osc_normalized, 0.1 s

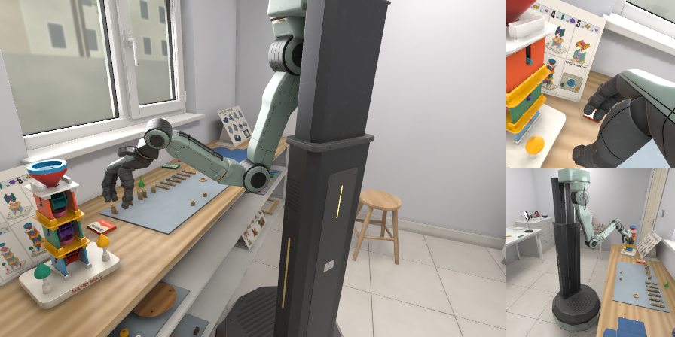R 242 527 190, -9 23 -97, 93 37 0, 53, tips 19 20 149, 31 92 150, 9 92 150, -13 48 79. Base. Camera -619 632 595, 76 -55 -35, -57 -82 4

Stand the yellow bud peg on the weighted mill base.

[0.019, -0.024, -0.021, 0.000, 0.000, 0.000, 0.09, 0.000, 0.000, 0.000, 0.000, 0.000, 0.000, 0.000, 0.000, 0.000, 0.000, 0.000, 0.000, 0.000, 0.000, 0.000]
